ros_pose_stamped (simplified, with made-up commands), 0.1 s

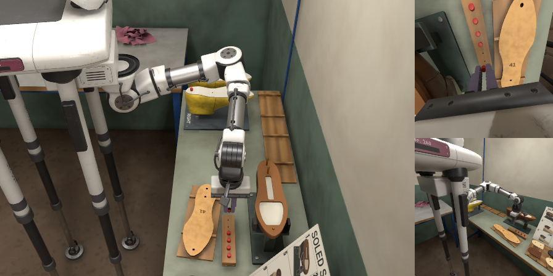R 529 -357 99, 1 0 -100, -98 18 -1, 10. Base. Camera 345 -1068 1041, 12 73 -67, 99 -16 0
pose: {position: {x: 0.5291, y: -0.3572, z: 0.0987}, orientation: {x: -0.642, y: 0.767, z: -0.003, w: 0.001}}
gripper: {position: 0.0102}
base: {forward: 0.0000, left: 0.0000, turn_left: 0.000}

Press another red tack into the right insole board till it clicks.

pose: {position: {x: 0.5414, y: -0.3058, z: 0.1165}, orientation: {x: -0.642, y: 0.767, z: -0.002, w: 0.002}}
gripper: {position: 0.0000}
base: {forward: -0.0001, left: 0.0000, turn_left: 0.000}
